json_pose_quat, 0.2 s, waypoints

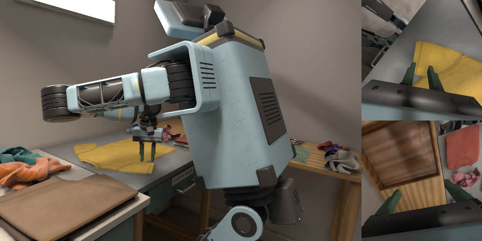R 346 -510 1092, 0 -1 -100, 0 100 -1, 110. L 270 122 860, -1 0 -100, 83 56 -1, 30. Base. Camera -320 769 1192, 55 -81 -19, -82 -58 7
{"right": {"position": [0.346, -0.510, 1.092], "rotation": [0.001, 0.001, 1.000, -0.006], "gripper": 0.110}, "left": {"position": [0.270, 0.122, 0.860], "rotation": [0.002, -0.468, -0.884, 0.002], "gripper": 0.030}, "base": [0.000, 0.000, 0.000]}

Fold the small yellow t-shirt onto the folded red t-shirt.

{"right": {"position": [0.345, -0.510, 1.088], "rotation": [0.004, -0.004, 1.000, -0.003]}}
